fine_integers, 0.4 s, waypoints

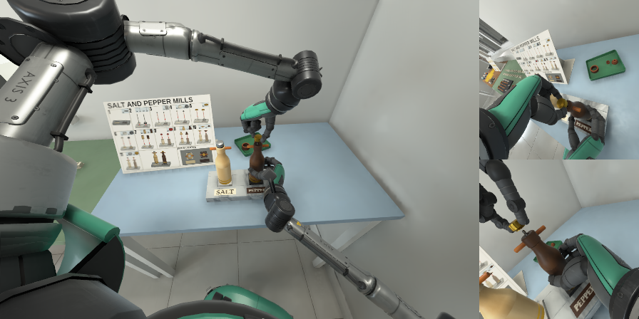R 500 122 114, 50 79 -35, 85 -52 5, 46, tips 15 14 124, 20 76 125, 4 76 125, -12 73 123, -28 90 109. L 499 129 237, 0 0 -100, -36 -93 0, 9, tips 15 -31 124, 16 -65 125, 7 -45 63, -10 -42 56, -22 -41 51. Base. Head 21 40. Camera 113 31 529, 66 28 -70, 36 -93 -3
50003,12224,11400,-19161,-11284,-13745,4645,1476,1422,12438,2028,7581,12520,379,7554,12545,-1224,7271,12274,-2786,9007,10895,49945,12898,23728,30875,-5735,83,919,1523,-3097,12405,1598,-6521,12495,667,-4511,6302,-968,-4219,5637,-2171,-4137,5102,0,0,0,3730,7015

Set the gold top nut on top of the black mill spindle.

50039,12266,11315,-19249,-11298,-13610,3234,1351,3216,12138,2062,6367,12257,349,6941,12348,-1225,6871,12174,-2778,9018,10902,49945,12898,22728,30885,-5822,-16,0,1628,-4518,12000,1745,-5186,12094,669,-4516,6297,-977,-4236,5618,-2137,-4140,5097,-30,-16,1,3606,6983
